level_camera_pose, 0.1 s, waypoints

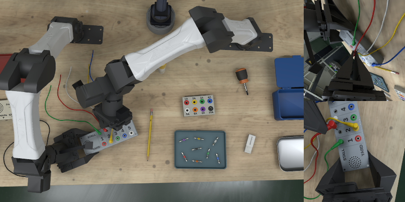R -192 981 21, 49 86 16, 34 -2 -94, 65. L -151 921 77, -9 75 -66, 66 54 52, 6. Camera 1000, 0 99 16, 100 0 0
R452745255549586516534498406065 L462730269491575434566554552006

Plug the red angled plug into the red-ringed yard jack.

R452745255549585516535498406055 L463730269492575434566553553000
